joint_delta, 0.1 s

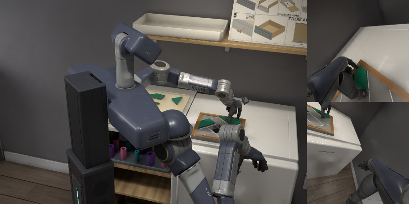R joints 78 54 -64 133 52 -101 30, 382 -271 947, 0 0 -100, 100 0 0, 96, tips 15 -12 123, 21 106 124, 4 106 125, -13 107 122, -28 104 102. L joints 14 90 -100 58 60 -66 72, 686 106 887, 1 0 -100, -95 -31 0, 49, tips 15 -3 124, 15 -90 125, 6 -45 62, -10 -42 56, -22 -41 51. Torso joints 516. Base. Camera -509 -1020 1808, 48 75 -46, 84 -54 1

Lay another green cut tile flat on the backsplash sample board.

R500500500501500500500500t500500500 L508510509508507493488498t500496500i500503500m500501506r500501505l501501504 B500500500
